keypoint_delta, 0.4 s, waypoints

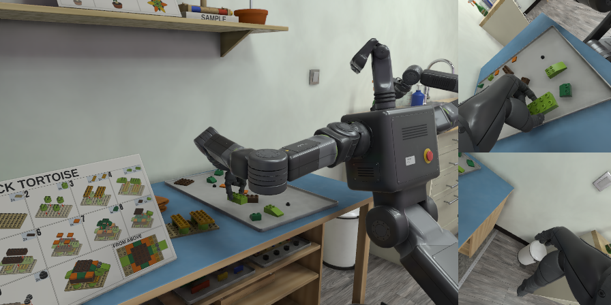R 677 250 1691, 0 100 0, -58 0 81, 96, tips 15 -12 123, 21 106 124, 4 106 125, -13 107 122, -28 104 102. L 23 435 1224, 0 100 0, -71 0 -70, 15, tips 15 -25 124, 15 -65 125, 7 -44 63, -10 -43 56, -22 -42 51. Base. Camera 1254, 0 23 97, 100 0 0

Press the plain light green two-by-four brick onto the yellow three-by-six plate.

R500500500 L454500468517500505479500495t504466487i506533485m500500500r499501501l501501501 B500500500
